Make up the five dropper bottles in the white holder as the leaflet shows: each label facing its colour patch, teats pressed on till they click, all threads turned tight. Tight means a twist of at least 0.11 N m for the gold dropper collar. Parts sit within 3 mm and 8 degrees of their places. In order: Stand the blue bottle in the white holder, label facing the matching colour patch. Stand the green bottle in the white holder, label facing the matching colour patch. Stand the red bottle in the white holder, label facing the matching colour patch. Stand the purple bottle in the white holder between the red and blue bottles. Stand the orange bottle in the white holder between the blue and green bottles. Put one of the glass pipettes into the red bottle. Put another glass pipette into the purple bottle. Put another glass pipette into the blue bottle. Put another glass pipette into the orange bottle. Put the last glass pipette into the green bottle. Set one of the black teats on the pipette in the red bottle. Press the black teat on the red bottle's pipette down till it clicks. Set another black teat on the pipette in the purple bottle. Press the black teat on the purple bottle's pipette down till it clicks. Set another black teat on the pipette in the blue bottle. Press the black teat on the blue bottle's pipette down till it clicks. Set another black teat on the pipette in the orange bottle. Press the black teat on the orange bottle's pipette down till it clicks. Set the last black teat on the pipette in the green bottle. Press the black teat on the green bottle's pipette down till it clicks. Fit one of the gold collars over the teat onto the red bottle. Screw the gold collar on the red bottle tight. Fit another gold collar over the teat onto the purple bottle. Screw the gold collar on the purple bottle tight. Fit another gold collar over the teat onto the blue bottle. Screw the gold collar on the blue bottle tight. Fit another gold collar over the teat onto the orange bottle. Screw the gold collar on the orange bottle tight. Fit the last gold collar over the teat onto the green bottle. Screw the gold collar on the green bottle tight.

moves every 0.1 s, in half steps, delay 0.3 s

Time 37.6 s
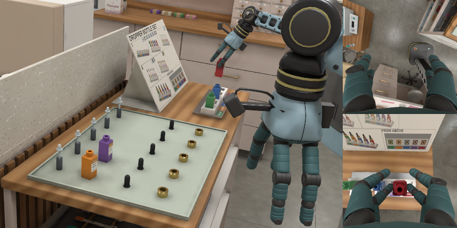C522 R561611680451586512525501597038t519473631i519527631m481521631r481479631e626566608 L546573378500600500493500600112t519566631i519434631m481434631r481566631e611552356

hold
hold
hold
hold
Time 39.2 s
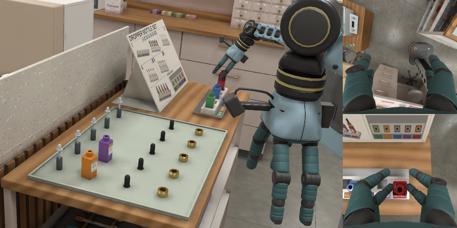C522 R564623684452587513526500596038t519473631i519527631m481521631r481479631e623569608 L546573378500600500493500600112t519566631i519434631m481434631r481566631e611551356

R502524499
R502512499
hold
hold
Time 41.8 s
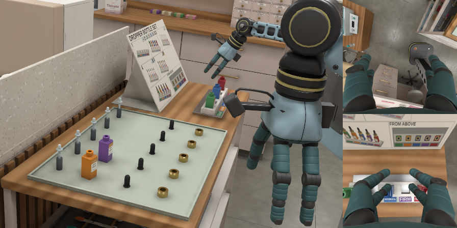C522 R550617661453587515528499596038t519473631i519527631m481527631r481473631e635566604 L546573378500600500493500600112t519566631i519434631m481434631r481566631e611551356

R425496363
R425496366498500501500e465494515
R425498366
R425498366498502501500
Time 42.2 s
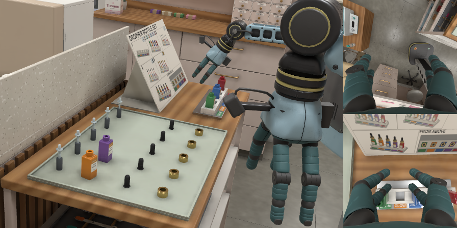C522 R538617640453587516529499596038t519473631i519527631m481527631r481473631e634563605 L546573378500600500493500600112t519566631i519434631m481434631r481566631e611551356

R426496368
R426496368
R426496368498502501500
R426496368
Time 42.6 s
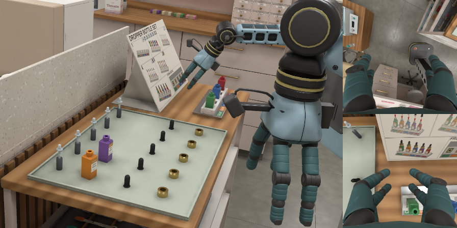C522 R525616618453587516530499595038t519473631i519527631m481527631r481473631e626562608 L546573378500600500493500600112t519566631i519434631m481434631r481566631e611551356

R426496368
R428496369
R426496368498502501500
R426496368
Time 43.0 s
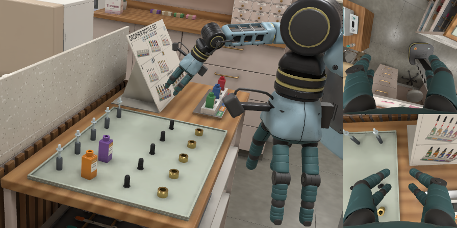C522 R513616597453587516531499595038t519473631i519527631m481527631r481473631e609561610 L546573378500600500493500600112t519566631i519434631m481434631r481566631e611551356

R426496368e362498467
R428496369e361496454
R428496369500502503500e367494439
R428494369e372494426
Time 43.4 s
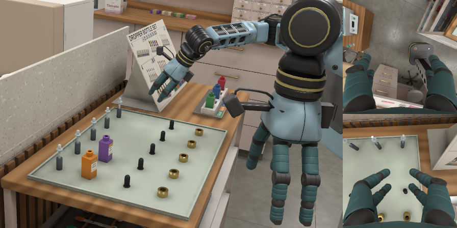C522 R500616576453587517532499595038t519473631i519527631m481527631r481473631e587561608 L546573377500600500493500600112t519566631i519434631m481434631r481566631e611551356

R428494369e376496417
R428494369e384494405
R426496368498502501500
R428496369
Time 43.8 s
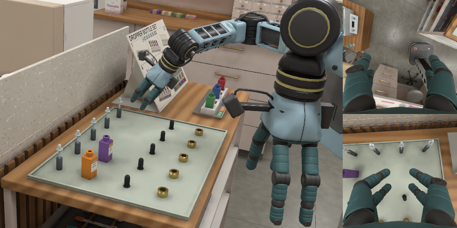C522 R488615555453587517534500594038t519473631i519527631m481527631r481473631e566560597 L546573377500600500493500600112t519566631i519434631m481434631r481566631e611552356

R429498371
R438516387
R449534409500500503500
R468534443
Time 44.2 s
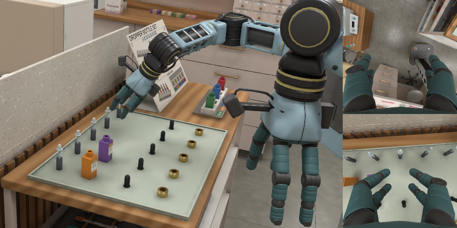C522 R475615534454587518535499594038t519473631i519527631m481527631r481473631e549560580 L546573377500600500493500600112t519566631i519434631m481434631r481566631e611552356

R485522471
hold
hold
hold
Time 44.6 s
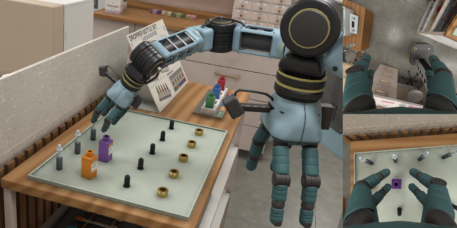C522 R467619519454587518535499594038t519473631i519527631m481527631r481473631e543562567 L546573377500600500493500600112t519566631i519434631m481434631r481566631e611552356

hold
hold
R501500504
R502500506
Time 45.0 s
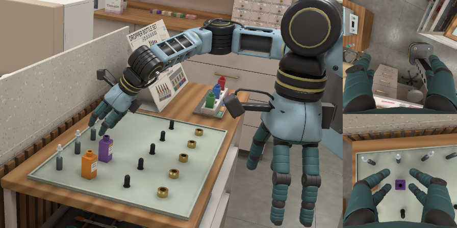C522 R467620519453586518535500594038t519473631i519527631m481527631r481473631e543563567 L546573377500600500493500600112t519566631i519434631m481434631r481566631e611552356

R502500506
R502500506
hold
hold
hold
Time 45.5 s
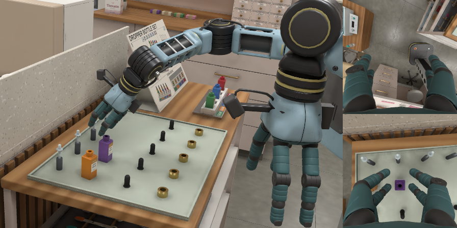C522 R467620519453586518535500594038t519473631i519527631m481527631r481473631e543563567 L546573377500600500493500600112t519566631i519434631m481434631r481566631e611552356

R503520503
R503540503500502500500
R501558502
R501558502500502500500
R503544500
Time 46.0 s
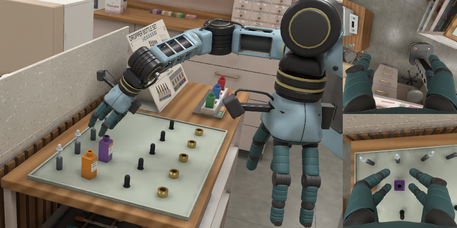C522 R467623519453587518535500594038t519473631i519527631m481527631r481473631e543564567 L546573377500600500493500600112t519566631i519434631m481434631r481566631e611552356

hold
hold
hold
hold
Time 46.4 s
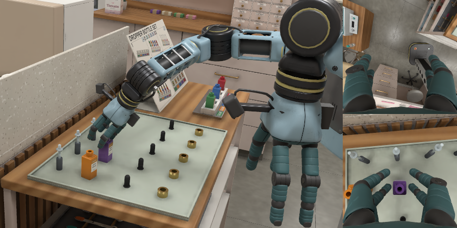C522 R467630519453587518536500593038t519473631i519527631m481527631r481473631e543567566 L546573377500600500493500600112t519566631i519434631m481434631r481566631e611552356

hold
Rm500493500r500507500
hold
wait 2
Rm500496499r500505499
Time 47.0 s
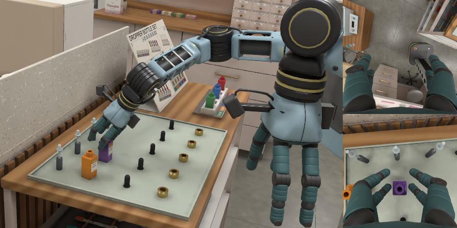C522 R467631519453587518536500593038t519473631i519527631m481526631r481474631e543567566 L546573377500600500493500600112t519566631i519434631m481434631r481566631e611552356

Rm500494498r500507499
Rm500493498r500509499
Rm500491498r500511499
Rm500490498r500512498
Rm500489497r500513496
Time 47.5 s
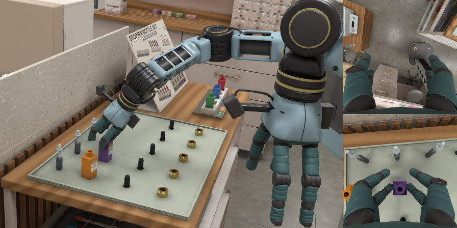C522 R467631519453587518536500593038t519473631i519527631m481521631r481479632e543567566 L546573377500600500493500600112t519566631i519434631m481434631r481566631e611552356

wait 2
R503476503
R503454503
R501436502
R503434500
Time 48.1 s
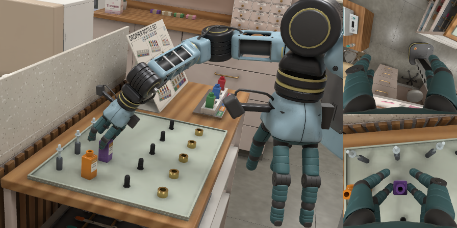C522 R467631519453587518536500593038t519473631i519527631m481521632r481480632e543567566 L546573377500600500493500600112t519566631i519434631m481434631r481566631e611552356

R503450500
hold
hold
hold
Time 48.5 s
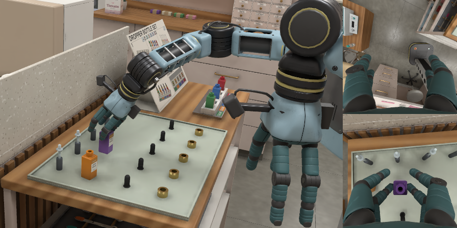C522 R467623519453586518536500593038t519473631i519527631m481521632r481480632e543564567 L546573377500600500493500600112t519566631i519434631m481434631r481566631e611552356

hold
R522496534
R542492567
R560488599500498500500
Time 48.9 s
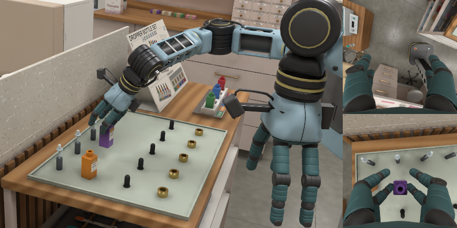C522 R467619519453587518536500593038t519473631i519527631m481521632r481480632e543563567 L546573377500600500493500600112t519566631i519434631m481434631r481566631e611552356

R572488618
R578486626
R580486627499498498500
R581486629
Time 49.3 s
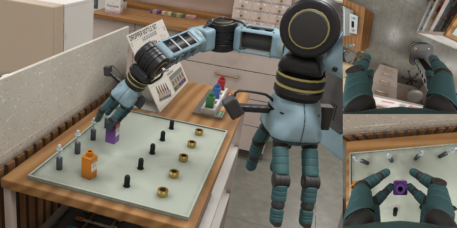C522 R473618529453586518535500594038t519473631i519527631m481521632r481480632e550562581 L546573377500600500493500600112t519566631i519434631m481434631r481566631e611552356

R581486629500498497500
R581486629
R581486629502498499500
R581486629
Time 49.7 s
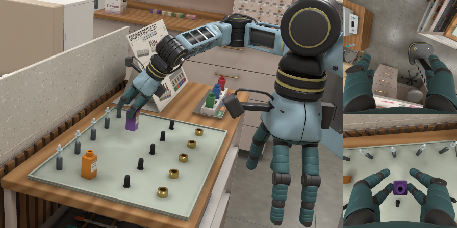C522 R485616550452586517534500594038t519473631i519527631m481521632r481480632e567561598 L546573377500600500493500600112t519566631i519434631m481434631r481566631e611552356

R581486629
R581486629500498500500
R581486629e642504519
R581486629e636508506
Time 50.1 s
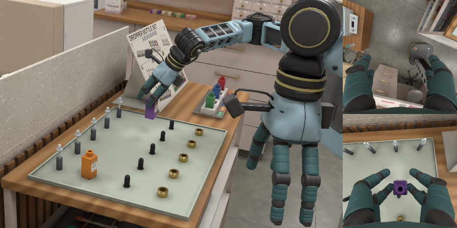C522 R498614570452586517533500594038t519473631i519527631m481521632r481480632e588561608 L546573377500600500493500600112t519566631i519434631m481434631r481566631e611552356

R581486629502498499500e626512496
R580488627e618512489
R581488626
R581490626500498500500
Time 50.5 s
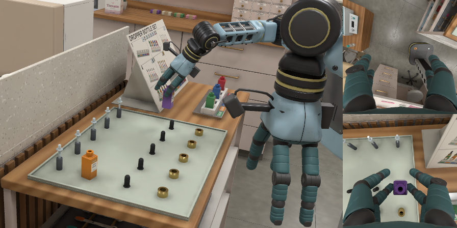C522 R511612591452586516532500595038t519473631i519527631m481521632r481480632e611562610 L546573377500600500493500600112t519566631i519434631m481434631r481566631e611552356

R581490629
R581490629500498500500e575508474
R581488629e561510476
R581488626e550514478
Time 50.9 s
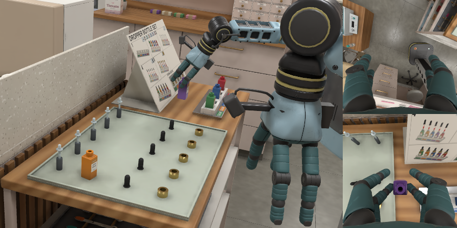C522 R524610611452587515531500595038t519473631i519527631m481521632r481480632e628563607 L546573378500600500493500600112t519566631i519434631m481434631r481566631e611552356

R581490626502498499500e535514482
R581490626
R580490627
R580490627500498500500
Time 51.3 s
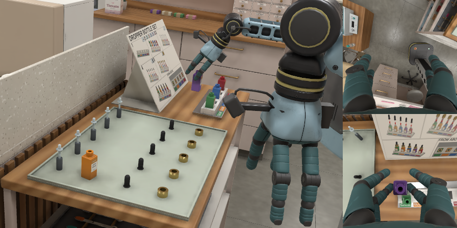C522 R536609632452587514530501596038t519473631i519527631m481521632r481480632e637565603 L546573378500600500493500600112t519566631i519434631m481434631r481566631e611551356

R580492624e493506504
R576512620e484514506
R568540605502498499500
R549572577
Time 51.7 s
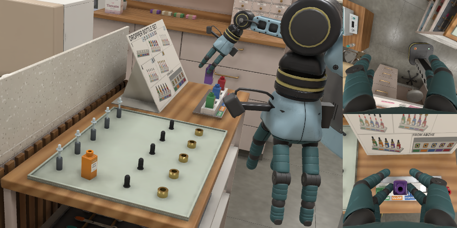C522 R547608650452587514528501596038t519473631i519527631m481521632r481480632e639565602 L546573378500600500493500600112t519566631i519434631m481434631r481566631e611551356

R530592543
R513572518
R507542505
hold
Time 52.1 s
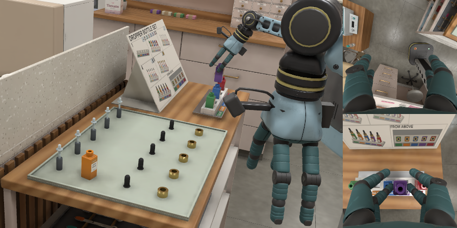C522 R559614669452587512527501596038t519473631i519527631m481521632r481480632e635568604 L546573378500600500493500600112t519566631i519434631m481434631r481566631e611551356

hold
R502500499
hold
R502502499
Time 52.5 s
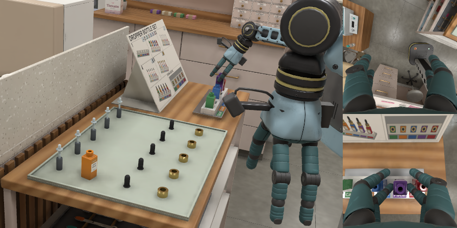C522 R560622670452587513527500596038t519473631i519527631m481521632r481480632e635569604 L546573378500600500493500600112t519566631i519434631m481434631r481566631e611551356

R500506497
R500512497
R500518497
R502526499
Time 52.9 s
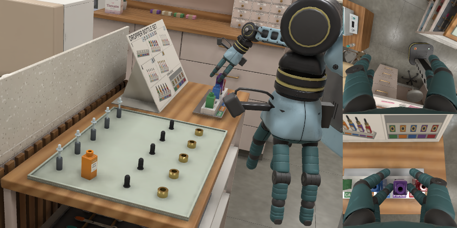C522 R560623670452587513527500596038t519473631i519527631m481521632r481480632e635570604 L546573378500600500493500600112t519566631i519434631m481434631r481566631e611551356

R502534499e497514500
R502532499e497514500
R502520499501500502500e502510499
Re502506499
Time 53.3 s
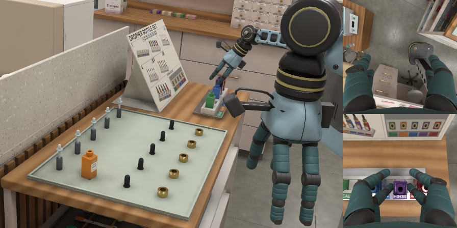C522 R560627670452587513527500596038t519473631i519527631m481521632r481480632e634570604 L546573378500600500493500600112t519566631i519434631m481434631r481566631e611551356

hold
hold
hold
Rm500506500r500493500
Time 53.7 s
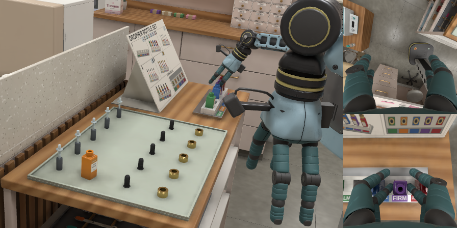C522 R560629670452587514527500596038t519473631i519527631m481521632r481480632e634572604 L546573378500600500493500600112t519566631i519434631m481434631r481566631e611551356

Rm500510500r500488500
Rm500513500r500488500
Rm500507500
Rm500501500r500500499
R502500499m500495499r500505499
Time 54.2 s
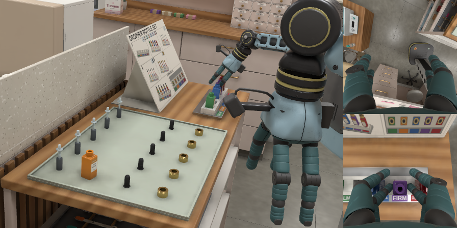C522 R560629670452587514527500596038t519473631i519527631m481527632r481474632e634572604 L546573378500600500493500600112t519566631i519434631m481434631r481566631e611551356

Rm500490499r500509499
Rm500494500r500505500
Rm500498500r500501500
Rm500502500r500498500
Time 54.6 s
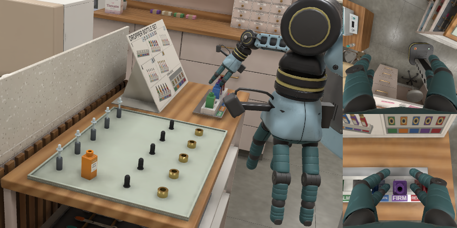C522 R560629670452587514527500596038t519473631i519527631m481529631r481472631e634572604 L546573378500600500493500600112t519566631i519434631m481434631r481566631e611551356

hold
Rm500502500r500498500
hold
Rm500501500
hold
hold
R502498496
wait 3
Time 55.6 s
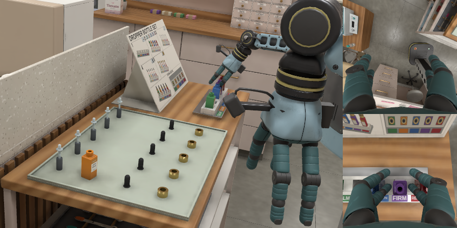C522 R560629670452587514527500596038t519473631i519527631m481526631r481473631e634572604 L546573378500600500493500600112t519566631i519434631m481434631r481566631e611551356

hold
R499458496
R495424486
R476420452e523476493
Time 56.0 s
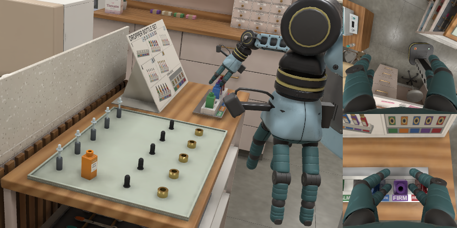C522 R560629670452587514527500596038t519473631i519527631m481527631r481473631e635572603 L546573378500600500493500600112t519566631i519434631m481434631r481566631e611551356

R456442416e528482489
R439468388e525488489
R430484375e519486491
R428492369e506490498
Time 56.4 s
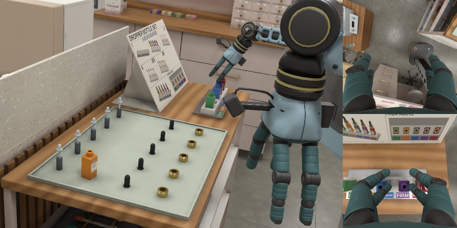C522 R557619664452587514527500596038t519473631i519527631m481527631r481473631e638569603 L546573378500600500493500600112t519566631i519434631m481434631r481566631e611552356

R428496366e497486503
R427498365e488488508
R427498365e476492513
R427498365e465494518
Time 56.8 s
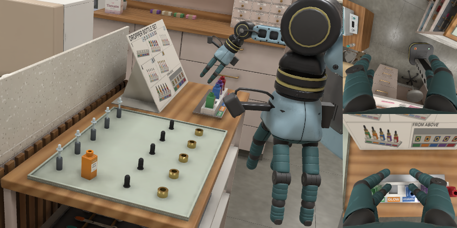C522 R547617647452587515528499596038t519473631i519527631m481527631r481473631e640567602 L546573378500600500493500600112t519566631i519434631m481434631r481566631e611551356

R428496366e455494521
R428498366e437492526
R429498368e427492526
R429498368e415490527
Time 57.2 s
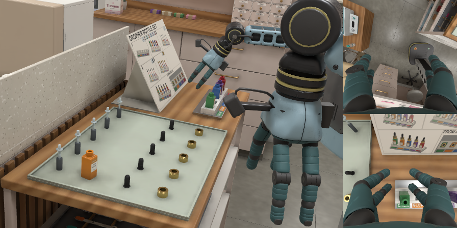C522 R533617622452587515528499596038t519473631i519527631m481527631r481473631e635565604 L546573378500600500493500600112t519566631i519434631m481434631r481566631e611551356

R429496368498500501500e401494523
R429496368
R428496369
R429496368
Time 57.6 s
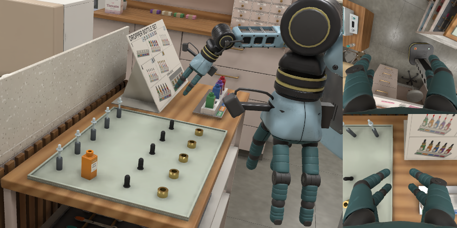C522 R521616601452587514528499596038t519473631i519527631m481527631r481473631e622564609 L546573377500600500493500600112t519566631i519434631m481434631r481566631e611551356

R429496368
R429496368
R429496368
R429496368
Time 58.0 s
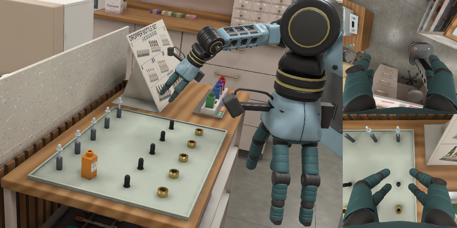C522 R509616580452587514528499596038t519473631i519527631m481527631r481473631e601562610 L546573378500600500493500600112t519566631i519434631m481434631r481566631e611551356

R429496368
R429496368e366488429
R429496368e374486417
R429496368
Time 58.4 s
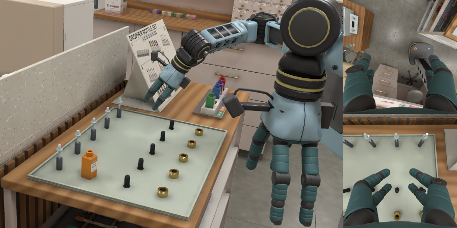C522 R497616559452587514528499596038t519473631i519527631m481527631r481473631e578560604 L546573377500600500493500600112t519566631i519434631m481434631r481566631e611551356

R431496369
R431494369
R431496369
R429496371
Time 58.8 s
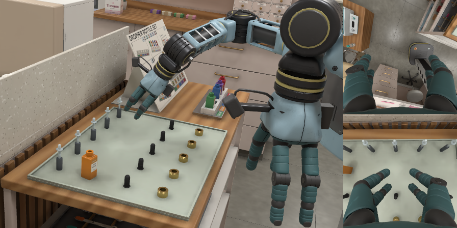C522 R485615538453587514528499596038t519473631i519527631m481527631r481473631e558558590 L546573377500600500493500600112t519566631i519434631m481434631r481566631e611552356

R429496371
R429496371
R430500372
R439516388
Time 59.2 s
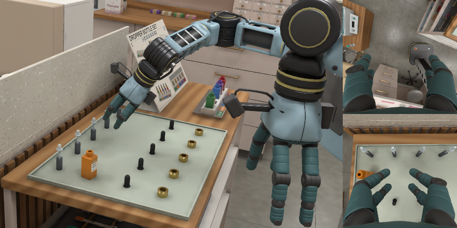C522 R474615519453587515528499596038t519473631i519527631m481527631r481473631e547558575 L546573377500600500493500600112t519566631i519434631m481434631r481566631e611552356

R451534410
R470532444
R485520473
hold
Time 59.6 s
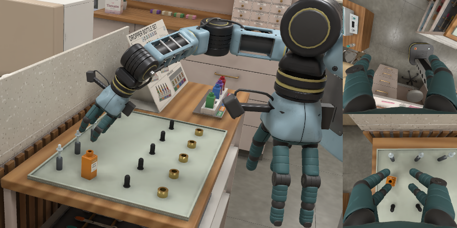C522 R462617497453587515528499596038t519473631i519527631m481527631r481473631e538561547 L546573377500600500493500600112t519566631i519434631m481434631r481566631e611552356

hold
hold
hold
R501504504500514500500
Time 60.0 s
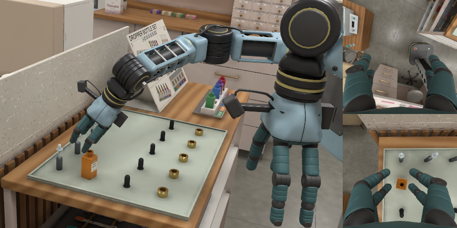C522 R460620493452587514528500596038t519473631i519527631m481527631r481473631e538563542 L546573377500600500493500600112t519566631i519434631m481434631r481566631e611552356

R501510507500528500500
R502518509500534500500
R502528509498534501500
R502546509500524500500
